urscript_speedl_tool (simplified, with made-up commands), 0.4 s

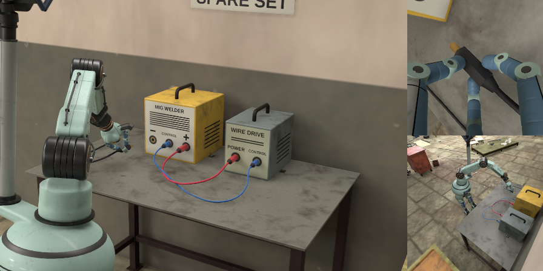R -327 764 2112, 33 79 52, -44 61 -66, 26, tips 0 -23 146, 19 8 146, -18 8 145. Camera 840, 1 32 95, 100 -2 0

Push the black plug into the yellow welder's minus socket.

speedl(in_tool([0.092, -0.120, 0.073, 0.19, -0.09, -0.17]), a=5)
rq_move(237)
set_thumb([0.000, 0.008, -0.005])
set_index([-0.010, -0.003, -0.008])
set_middle([0.012, -0.005, -0.008])
